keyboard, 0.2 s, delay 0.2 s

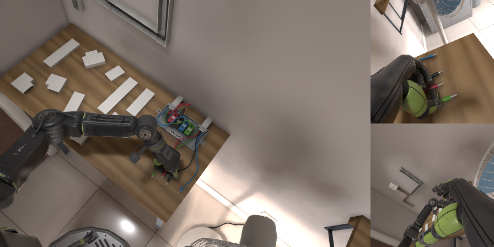R 37 660 -73, -68 1 73, 73 1 68, 96, tips 15 -12 123, 21 106 124, 4 106 125, -13 107 122, -28 104 102. L 38 1039 272, -10 98 -19, -89 0 46, 3, tips 18 -33 105, 18 -59 106, 6 -43 73, -10 -40 65, -21 -40 59. Base. Camera 1043, 10 90 41, 99 -11 0

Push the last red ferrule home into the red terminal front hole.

L> f3 z2
